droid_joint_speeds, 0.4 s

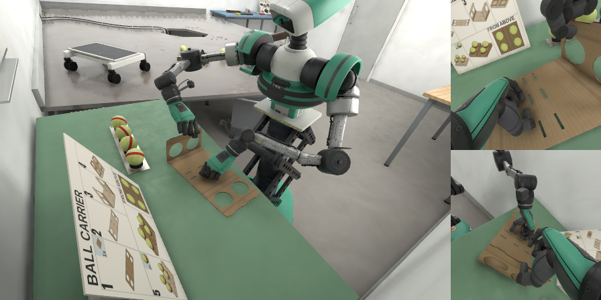R joints 75 52 -70 94 110 -66 -56, 497 -119 104, 1 11 -99, 2 99 11, 23, tips 16 22 105, 16 75 108, 6 44 74, -10 40 66, -21 39 60. L joints 35 27 -50 110 16 -72 61, 495 12 -5, 1 -27 -96, -100 1 -2, 10, tips 19 -29 102, 18 -64 104, 7 -43 72, -10 -40 65, -21 -40 58. Torso joints 230. Base. Camera 954 476 613, -60 -52 -60, -71 70 10

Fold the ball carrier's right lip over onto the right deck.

[0.00, -0.11, -0.01, 0.00, -0.08, 0.05, 0.11, 0.72, -0.001, -0.005, 0.004, 0.000, 0.000, 0.000, 0.000, 0.000, 0.000, 0.000, 0.000, 0.000, 0.000, 0.000, 0.000, 0.00, 0.00, 0.00, 0.00, 0.00, 0.00, 0.00, 0.82, 0.000, 0.000, 0.000, 0.000, 0.000, 0.000, 0.000, 0.000, 0.000, 0.000, 0.000, 0.000, 0.000, 0.000, 0.000, 0.000, 0.000, 0.000, 0.000]
